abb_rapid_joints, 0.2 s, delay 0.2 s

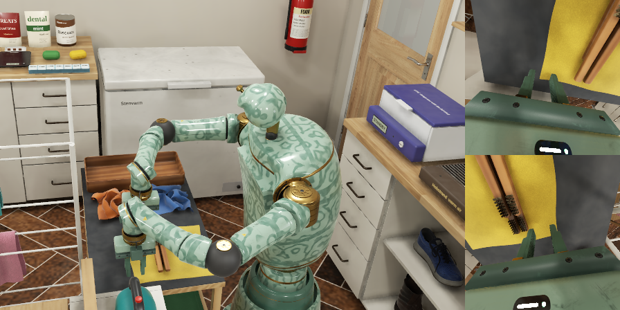R joints 101 11 -86 85 123 -114 21, 532 -5 51, 3 0 -100, 100 1 3, 30. L joints 99 35 -86 89 124 -112 1, 568 182 34, -1 0 -100, -100 0 1, 30. Torso joints 218. Base. Camera 712 1371 1132, -28 -82 -50, -96 28 8
T_ROB_R: MoveAbsJ [101.3,11.0,-85.9,85.0,122.9,-113.8,20.5], vmax, fine, tool0;
T_ROB_R: g_MoveTo 29.9;
T_ROB_L: MoveAbsJ [99.4,34.9,-85.9,88.9,123.6,-112.3,0.7], vmax, fine, tool0;
T_ROB_L: g_MoveTo 30.0;
Set_torso [217.6];
Set_base [0.0,0.0,0.0];

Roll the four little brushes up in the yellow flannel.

T_ROB_R: MoveAbsJ [98.0,11.7,-85.3,81.7,120.7,-113.6,16.1], vmax, fine, tool0;
T_ROB_L: MoveAbsJ [98.4,36.1,-86.4,92.5,122.3,-111.1,2.5], vmax, fine, tool0;
Set_base [-0.1,0.0,0.0];
